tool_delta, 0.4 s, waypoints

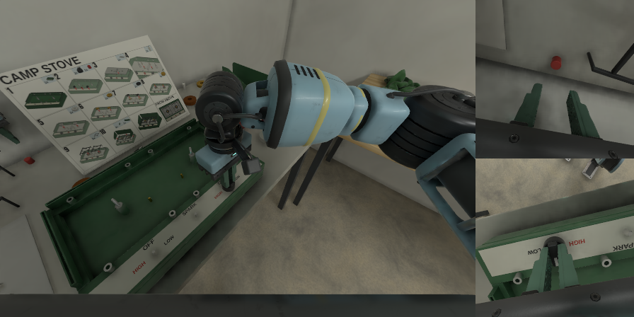R -23 364 248, 1 100 -2, -67 -1 -74, 11. L -687 374 383, -22 95 21, -66 1 -75, 36. Base. Head 0 49. Camera 1323, 0 76 66, 100 0 0

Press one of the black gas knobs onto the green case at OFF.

R499500517499500500489 L521497559501499501500 B500500500 E501500
